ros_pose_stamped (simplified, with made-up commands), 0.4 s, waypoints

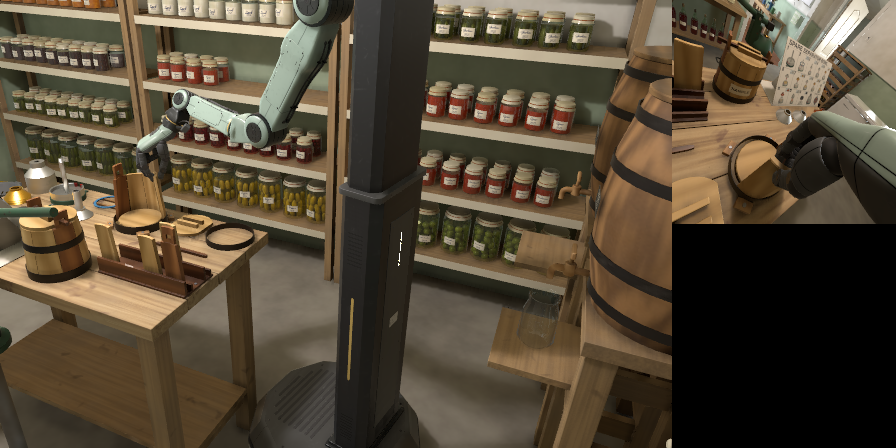R 685 83 171, -1 -1 -100, 65 76 -1, 5, tips 20 43 149, 31 67 150, 8 69 149, -13 51 67. Base. Camera -713 1124 837, 49 -75 -45, -83 -56 3
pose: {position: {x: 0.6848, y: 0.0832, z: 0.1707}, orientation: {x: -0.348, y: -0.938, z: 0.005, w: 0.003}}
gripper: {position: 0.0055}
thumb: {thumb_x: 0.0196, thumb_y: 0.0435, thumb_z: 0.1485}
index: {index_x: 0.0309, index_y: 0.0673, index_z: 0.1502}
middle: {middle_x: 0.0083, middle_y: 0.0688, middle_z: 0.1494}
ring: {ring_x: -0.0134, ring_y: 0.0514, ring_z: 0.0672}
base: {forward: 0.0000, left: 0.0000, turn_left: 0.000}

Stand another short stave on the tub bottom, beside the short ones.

pose: {position: {x: 0.6866, y: 0.0807, z: 0.1581}, orientation: {x: -0.315, y: -0.949, z: 0.007, w: 0.000}}
gripper: {position: 0.0000}
thumb: {thumb_x: 0.0217, thumb_y: 0.0609, thumb_z: 0.1428}
index: {index_x: 0.0291, index_y: 0.0576, index_z: 0.1463}
middle: {middle_x: 0.0072, middle_y: 0.0613, middle_z: 0.1457}
ring: {ring_x: -0.0133, ring_y: 0.0506, ring_z: 0.0677}
base: {forward: 0.0001, left: 0.0000, turn_left: 0.000}
